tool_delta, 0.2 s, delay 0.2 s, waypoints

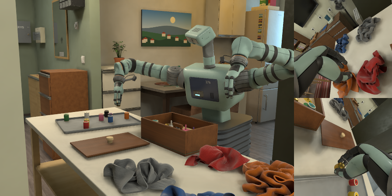R -149 303 1549, 0 100 1, -18 1 -98, 13, tips 13 26 104, 18 53 105, 3 52 105. L 314 180 1098, 0 100 0, 49 0 87, 21, tips 12 -23 104, 18 -56 105, 3 -56 105. Base. Camera 442, 0 17 98, 100 0 0

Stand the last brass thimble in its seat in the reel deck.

R591554489499501500487t500508498i500496499m500497499 L500500500500500500501t500500500 B500500500
